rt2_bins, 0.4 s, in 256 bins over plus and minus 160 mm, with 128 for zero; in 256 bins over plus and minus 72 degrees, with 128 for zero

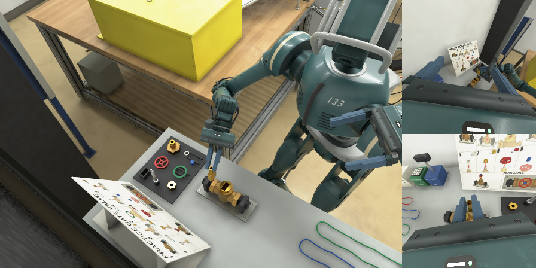R 497 -47 197, 64 53 -55, 63 -77 0, 14. L 297 224 497, 85 -46 -26, -48 -88 -3, 110. Base. Camera 716 440 1077, -23 -56 -79, -87 49 -10

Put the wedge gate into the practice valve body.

0 108 150 112 128 128 128 239 128 128 128 128 128 128 0 128 128 128
